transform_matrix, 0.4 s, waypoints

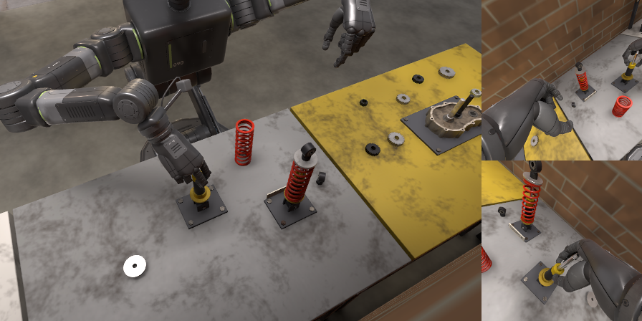R 561 -182 168, -5 15 -99, 97 26 -1, 21, tips 16 29 124, 24 65 125, 6 65 125, -10 43 56, -22 42 51. L 523 200 349, -7 -25 -97, -97 26 0, 33, tips 15 -14 125, 15 -79 125, 6 -44 74, -10 -40 66, -22 -39 59. Base. Camera 984 -326 831, -49 31 -81, 49 87 3
right matrix: -0.251 0.967 -0.049 0.561 0.955 0.255 0.154 -0.182 0.161 -0.009 -0.987 0.168; gripper: 0.021; thumb: 0.016 0.029 0.124; index: 0.024 0.065 0.125; middle: 0.006 0.065 0.125; ring: -0.010 0.043 0.056; little: -0.022 0.042 0.051
left matrix: -0.250 -0.966 -0.069 0.523 -0.933 0.259 -0.251 0.200 0.260 0.001 -0.965 0.349; gripper: 0.033; thumb: 0.015 -0.014 0.125; index: 0.015 -0.079 0.125; middle: 0.006 -0.044 0.074; ring: -0.010 -0.040 0.066; little: -0.022 -0.039 0.059
base: 0.000 0.000 0.000

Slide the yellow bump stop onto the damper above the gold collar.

right matrix: -0.250 0.967 -0.049 0.564 0.955 0.254 0.154 -0.201 0.161 -0.008 -0.987 0.209; gripper: 0.035; thumb: 0.015 0.024 0.124; index: 0.024 0.072 0.125; middle: 0.007 0.070 0.124; ring: -0.010 0.042 0.060; little: -0.022 0.041 0.055
left matrix: -0.250 -0.966 -0.068 0.523 -0.933 0.259 -0.251 0.199 0.260 0.001 -0.966 0.349; thumb: 0.015 -0.014 0.124; ring: -0.010 -0.040 0.065; little: -0.021 -0.039 0.059
